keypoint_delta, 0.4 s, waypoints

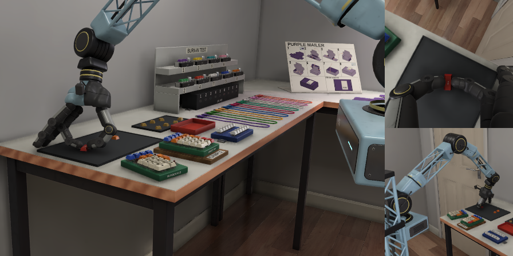R -270 330 1075, -2 93 -37, -100 1 9, 11, tips 0 -19 158, 30 112 167, 0 15 160, -30 123 159. Camera 340, 1 24 97, 100 -4 0

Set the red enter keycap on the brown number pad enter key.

R499487499493500501514501499t500501500i500500499m500498498r500493505
